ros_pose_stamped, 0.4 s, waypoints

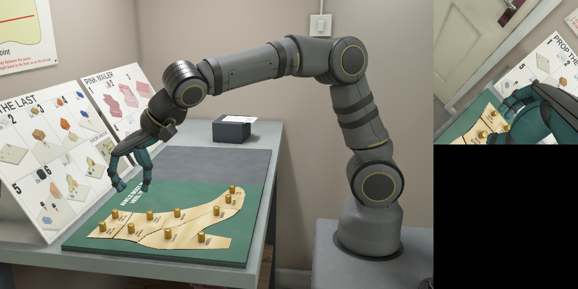R 508 227 950, 1 -1 -100, 100 6 1, 32, tips 13 17 105, 20 62 105, 5 61 105. Base. Camera 179 843 1244, 25 -92 -31, -97 -25 -3
pose: {position: {x: 0.5083, y: 0.2265, z: 0.9501}, orientation: {x: 0.685, y: 0.729, z: 0.001, w: 0.006}}
gripper: {position: 0.0321}
thumb: {thumb_x: 0.0125, thumb_y: 0.0167, thumb_z: 0.1046}
index: {index_x: 0.0203, index_y: 0.0616, index_z: 0.1055}
middle: {middle_x: 0.0049, middle_y: 0.0612, middle_z: 0.1052}
base: {forward: 0.0000, left: 0.0000, turn_left: 0.000}

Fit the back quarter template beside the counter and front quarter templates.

pose: {position: {x: 0.4380, y: 0.2810, z: 0.9654}, orientation: {x: 0.685, y: 0.728, z: -0.001, w: 0.000}}
gripper: {position: 0.0319}
thumb: {thumb_x: 0.0129, thumb_y: 0.0165, thumb_z: 0.1047}
middle: {middle_x: 0.0049, middle_y: 0.0611, middle_z: 0.1051}
base: {forward: 0.0001, left: 0.0000, turn_left: 0.000}
